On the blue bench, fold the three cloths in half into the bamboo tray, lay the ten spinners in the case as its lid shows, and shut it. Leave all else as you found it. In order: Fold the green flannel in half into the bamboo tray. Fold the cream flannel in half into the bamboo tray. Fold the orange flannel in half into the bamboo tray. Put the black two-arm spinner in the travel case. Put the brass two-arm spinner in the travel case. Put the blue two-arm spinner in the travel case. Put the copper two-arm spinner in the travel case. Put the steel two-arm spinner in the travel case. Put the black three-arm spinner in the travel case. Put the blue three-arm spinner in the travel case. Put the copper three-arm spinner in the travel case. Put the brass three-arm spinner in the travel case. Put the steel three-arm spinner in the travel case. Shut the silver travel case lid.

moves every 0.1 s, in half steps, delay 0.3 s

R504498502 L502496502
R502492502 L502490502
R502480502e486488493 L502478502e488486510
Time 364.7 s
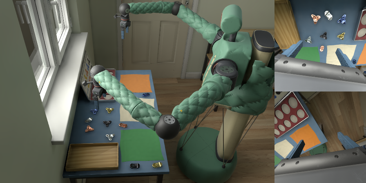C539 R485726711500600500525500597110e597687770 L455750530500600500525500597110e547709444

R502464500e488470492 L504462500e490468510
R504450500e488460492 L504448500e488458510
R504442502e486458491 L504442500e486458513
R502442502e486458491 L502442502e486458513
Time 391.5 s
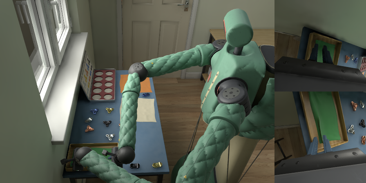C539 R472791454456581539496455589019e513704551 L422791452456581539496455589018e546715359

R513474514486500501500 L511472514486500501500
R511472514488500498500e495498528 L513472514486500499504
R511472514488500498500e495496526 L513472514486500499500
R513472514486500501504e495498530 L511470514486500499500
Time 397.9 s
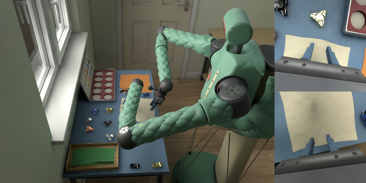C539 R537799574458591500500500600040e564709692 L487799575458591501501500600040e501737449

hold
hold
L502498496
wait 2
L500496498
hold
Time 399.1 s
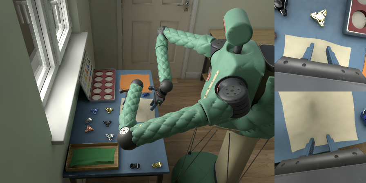C539 R537799574458591500500500600040e564710692 L487799574458591501501500600040e501737449

hold
R502500498 L502500498
hold
hold
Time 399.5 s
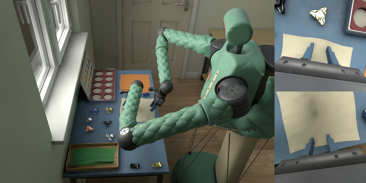C539 R537802574458591500501500600040e564712692 L487802575458591501501500600040e501739450

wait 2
L502498500
R500500498 L500500500
R500502498 L500502498
R500502498 L500502498
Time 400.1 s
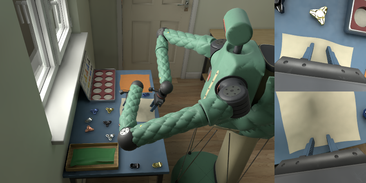C539 R537802574457591500501500600040e564712692 L487802575458591501501500600040e501739450

R500502498 L498502498
R500502498 L498502498
R500502498 L500504498
L500504498500500500497
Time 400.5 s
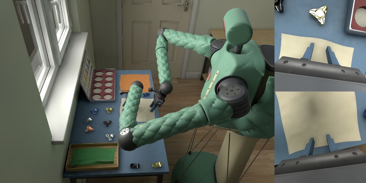C539 R536803574457590500501500600040e564712692 L487803575458591501501500600040e502739450

R500502498500502500500
hold
R500504498500500500494 L500504498500500500494
hold
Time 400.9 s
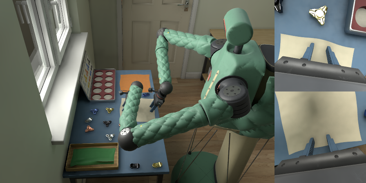C539 R536803574457590500501500600040e564713692 L486804575458591501501500600040e502739450

R500502498
hold
R500502500500500500496 L500502498500500500496
hold
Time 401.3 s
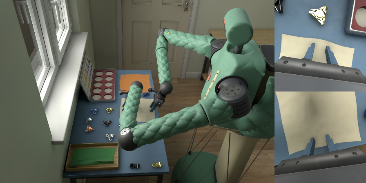C539 R536803574457590501501500600035e564713692 L486804575458591500501500600035e502739450

hold
hold
R500502498500500500496 L500502498500500500495
hold
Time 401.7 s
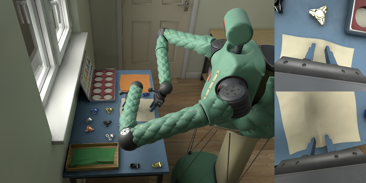C539 R536803574458591500501500600032e565713692 L486804575458591500501500600032e502739450

L500504498
hold
R502502498500500500495 L500502498500500500496
hold
hold
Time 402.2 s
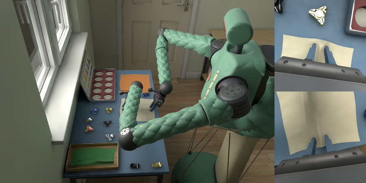C539 R536803574458591500501500600028e565713692 L486804575458591500502500600028e502739450

L500504496
R500502498500500500496 L500504496500498500495
hold
L502502498
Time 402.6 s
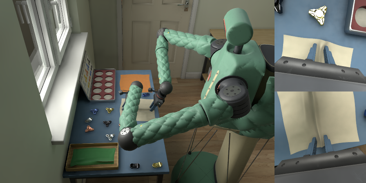C539 R536803574457590500501500600024e565713692 L486804575458591500502500600024e502739450

hold
R502502498500500500495 L500504498502500500497
hold
L500504498500500500500
R502504498
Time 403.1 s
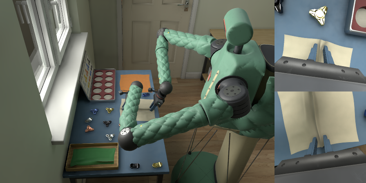C539 R536803574458591500501500600021e565713692 L486804575458591500501501600020e502739450

R502504498500500500496 L502502498500500500494
hold
R502502498 L500504498
hold
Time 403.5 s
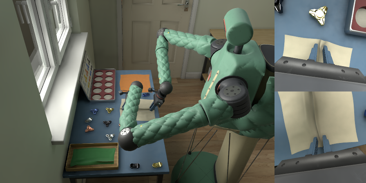C539 R536803574457590500501500600014e565713692 L486804575458591500501500600013e502740450

R502502498500500500496 L500504498500500500497
L502504498500500500497
R500504498
hold
R502502498500500500497 L502504498500500500496
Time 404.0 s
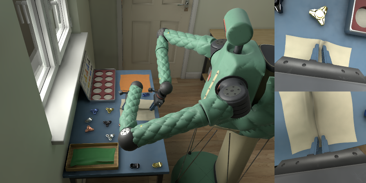C539 R536803574457590500501500600011e565713692 L486804575458591500501500600011e502740450

hold
R502502500500500500503 L500504496500500500503
hold
R502504498500500498497 L500504496500500500497
L502502498
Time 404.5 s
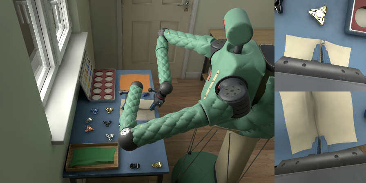C539 R536803574457590500501500600006e565713692 L486804575458591500501500600005e502740450

L500504498500500500497
R502502498502500500504 L500504496500500500505
R502502498502500500495 L500504496500500500495
R502504498500500500500
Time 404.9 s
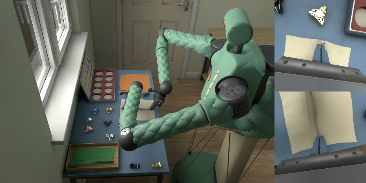C539 R536803574457590500501501600003e565713692 L486804575457590500501500600002e502740450

L502502498
L502504498
R502502498
hold
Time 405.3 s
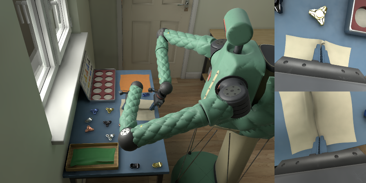C539 R536803574457590501501500600002e565713692 L486804575457590501501500600002e502740450

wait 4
R500498498 L500498498
R500492498 L500492496
R498480498 L498480496
R498468498 L498466498
R498458498 L498458498500498498500
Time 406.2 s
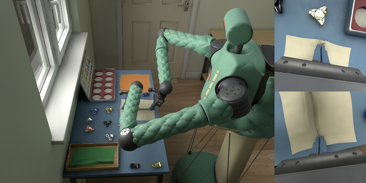C539 R536803574457591500501500600002e565713692 L486803575458591500501500600002e502740450

R496456498e498468504 L496454496e492480502
R492456498e496464502 L492454496e490476500
R488456496500498498500 L488454496e492478500
R486458497 L486458495e494482500
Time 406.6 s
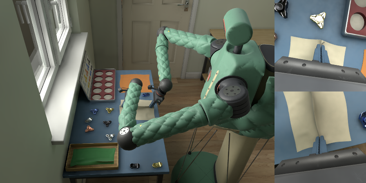C539 R535796574457590500501500600002e565710693 L485797575458591500500500600002e501738449

R484456497 L484454495500498500500e492478500
R484456497502498500500 L484456495
R482456497 L482456495
R482458495500498500500 L482458493500498502500
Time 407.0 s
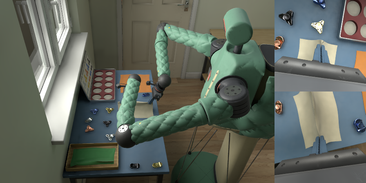C539 R532786574458591500500500600002e564701694 L482786574459591500500500600002e499731449

R482460493 L482458489
R481462487500498500500 L481462483500498500500
R479464481e482476489 L479464477502496500500
R479466479500496502500e479474485 L481466473e497480484
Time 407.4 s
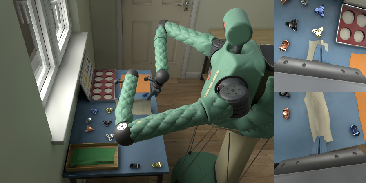C539 R528779574458591500499500600002e564697694 L478779573458591499499500600002e497727448

R481468477 L481468473500498500500
R483470479500498500500 L483470475500498500500
R487478482500498500500 L487478478500496500500
R489482486500498500500 L489482484
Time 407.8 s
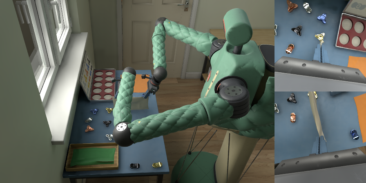C539 R523771570458591499497500600002e560691692 L473772568458591499497500600002e497723444

R494488490 L494486490
R498492494
hold
hold
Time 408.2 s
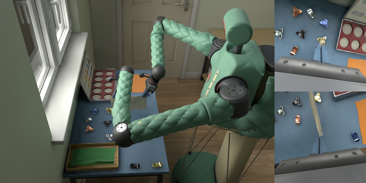C539 R520767567458591498496500600002e557688689 L470767565458591498495500600002e497720440

hold
hold
hold
R502498496
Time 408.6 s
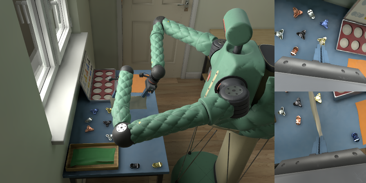C539 R520767567458591498496500600002e557688689 L470767565458591498495500600002e497720440

hold
hold
hold
hold
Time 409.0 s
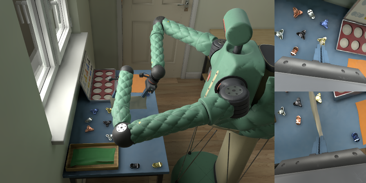C539 R520767567458591498496500600002e556688689 L470767565458591498495500600002e497720440

R498498492 L498496492
R493498486 L493496484
R487498474 L487498472
R481496465 L481498465
R474496455e459500462 L472496457
R468498451e454496456 L468496451
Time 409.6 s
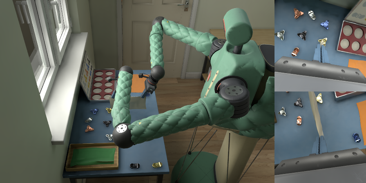C539 R518767564458591498496500600002e553688686 L468767562458591498495500600002e497720437

R468498449 L468496449
R470498449 L470498449e511498462
R470494449 L470496451e511492462
R470496449 L470496449e511492464
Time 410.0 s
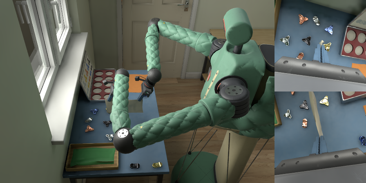C539 R511767554458591498496500600002e544688677 L462767552458591498495500600002e499719428

R468498449 L468496449
R468498449 L468496449
R468496449 L470498449
R468496451e468500453 L470496451
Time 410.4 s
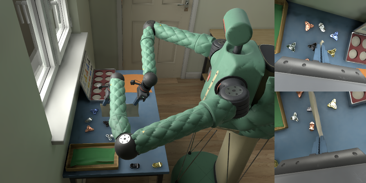C539 R504767544458591498496500600002e535688666 L454767542458591498495500600002e502716419

R470498451 L468496451
R472498451 L468496451e511494474
R470498451 L468496451e513494469
R468496453 L470494453e511496476
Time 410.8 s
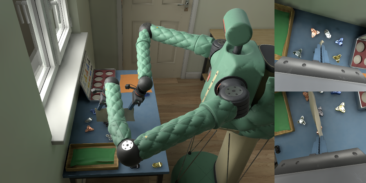C539 R498767534458591498496500600002e530689658 L448767532458591498495500600002e504716412

R468496453 L470496451e511498478
R470496453500498502500 L470496453
R470496451 L468496451
R470496451 L470496453
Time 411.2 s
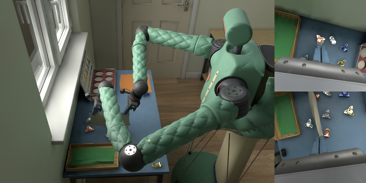C539 R491767524458591498496500600002e524689648 L441767521458591498495500600002e507714405

R468496451e480510451 L468496451500500502500
R470496455e480504451 L468496453
R470496455e482506449 L470496453e507500486
R470500453e482514449 L470500453e507498486
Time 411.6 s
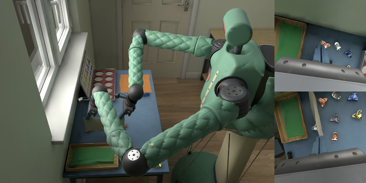C539 R483767513458591498495500600002e519690637 L434767510458591498495500600002e511713398

R470502455e484514449 L470498457e508498490
R474514457500500500500e486522448 L474514457e508510492
R476520459e488526452 L479522461
R481528463502500500500e488524448 L483528461502500500500
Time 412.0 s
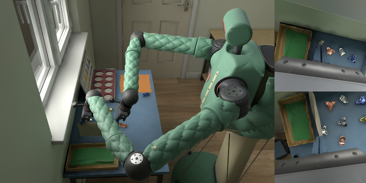C539 R475768501458591499495499600002e514691624 L426767499458591498495500600002e514711392

R489534462506500502500 L489532462506500502500
R495534460510500502500 L493532460510500502500
R498530458512500502500 L496530458514500501500
R502530458514500501500 L500530458516500501500
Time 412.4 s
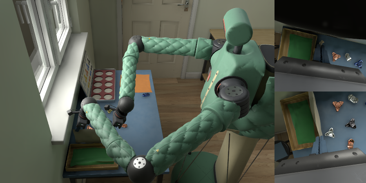C539 R471774493458591501495497600002e511694614 L421774490458591500495498600002e518713387

R504530458516500501500 L502530458516500501500
R505528460518500501500 L502528458516500501500
R505528460518500501500e497514412 L505530460518500501500
R505526460518500501500e499510408 L505526460518500501500
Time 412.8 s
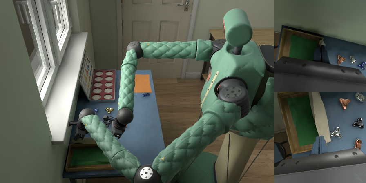C539 R470782483457590510496487599002e509697598 L420781481457590510495487599002e525717379

R505524460518498501500 L505524460518500501500e529514475
R505526460518498501500 L505526462520500501500e529512475
R505524462518500501500 L505522462520500501500
R507524462518500501500 L505524464518500501500
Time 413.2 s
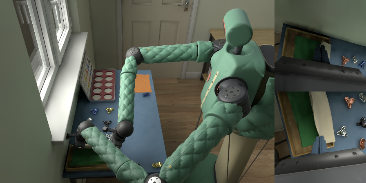C539 R471787475457588521496475597002e509698585 L421787473457588520495475597002e531719373

R505522464518500501500 L505524462518500501500
R505520466518500503500 L503520466518500501500
R505518470516500501500 L503518470516500501500
R505516474514500501500 L503516476514500501500
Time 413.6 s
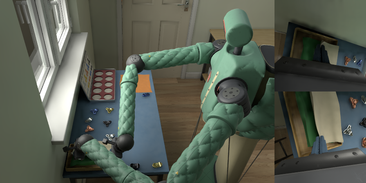C539 R471794466456583534495460592002e511702564 L421794463456583534495460592002e541721365

R503510482510500502500 L503510482510500502500
R502504490 L504502490506500502500
R502500496502500500500 L504500498
R502498502 L502498502
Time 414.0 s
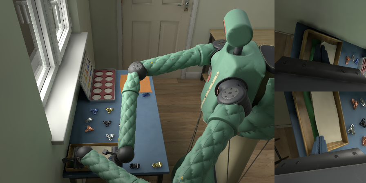C539 R471798460456579543496450587002e513705552 L421798457456579542496451587002e545723362

hold
hold
hold
hold
